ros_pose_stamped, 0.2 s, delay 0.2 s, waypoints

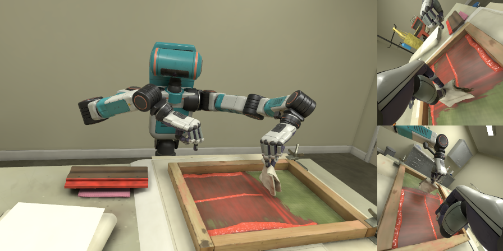R 688 -50 136, 18 30 -94, 49 80 35, 0, tips 21 45 80, 18 50 119, 6 37 87, -9 31 78, -20 32 71. L 760 186 111, 21 2 -98, -26 96 -4, 0, tips 13 -39 122, 17 -54 121, 7 -33 70, -8 -29 64, -17 -31 57. Camera 1465 -305 504, -90 26 -34, 25 96 10
right_pose: {position: {x: 0.6879, y: -0.0497, z: 0.1365}, orientation: {x: 0.269, y: 0.946, z: 0.173, w: 0.046}}
right_gripper: {position: 0.0000}
right_thumb: {thumb_x: 0.0214, thumb_y: 0.0449, thumb_z: 0.0798}
right_index: {index_x: 0.0177, index_y: 0.0495, index_z: 0.1192}
right_middle: {middle_x: 0.0060, middle_y: 0.0366, middle_z: 0.0872}
right_ring: {ring_x: -0.0086, ring_y: 0.0313, ring_z: 0.0784}
right_little: {little_x: -0.0198, little_y: 0.0324, little_z: 0.0711}
left_pose: {position: {x: 0.7601, y: 0.1864, z: 0.1110}, orientation: {x: -0.134, y: 0.985, z: -0.007, w: 0.106}}
left_gripper: {position: 0.0000}
left_thumb: {thumb_x: 0.0133, thumb_y: -0.0393, thumb_z: 0.1220}
left_index: {index_x: 0.0171, index_y: -0.0543, index_z: 0.1206}
left_middle: {middle_x: 0.0068, middle_y: -0.0326, middle_z: 0.0698}
left_ring: {ring_x: -0.0078, ring_y: -0.0288, ring_z: 0.0637}
left_little: {little_x: -0.0173, little_y: -0.0313, little_z: 0.0565}

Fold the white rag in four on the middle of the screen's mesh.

right_pose: {position: {x: 0.6894, y: -0.0511, z: 0.1365}, orientation: {x: 0.269, y: 0.946, z: 0.173, w: 0.047}}
right_thumb: {thumb_x: 0.0213, thumb_y: 0.0454, thumb_z: 0.0801}
right_index: {index_x: 0.0173, index_y: 0.0494, index_z: 0.1191}
right_middle: {middle_x: 0.0064, middle_y: 0.0363, middle_z: 0.0874}
right_ring: {ring_x: -0.0086, ring_y: 0.0313, ring_z: 0.0783}
right_little: {little_x: -0.0199, little_y: 0.0319, little_z: 0.0720}
left_pose: {position: {x: 0.7608, y: 0.1815, z: 0.0967}, orientation: {x: -0.148, y: 0.983, z: 0.013, w: 0.104}}
left_thumb: {thumb_x: 0.0174, thumb_y: -0.0574, thumb_z: 0.1144}
left_index: {index_x: 0.0203, index_y: -0.0373, index_z: 0.1136}
left_middle: {middle_x: 0.0068, middle_y: -0.0325, middle_z: 0.0695}
left_ring: {ring_x: -0.0086, ring_y: -0.0281, ring_z: 0.0630}
left_little: {little_x: -0.0167, little_y: -0.0313, little_z: 0.0573}
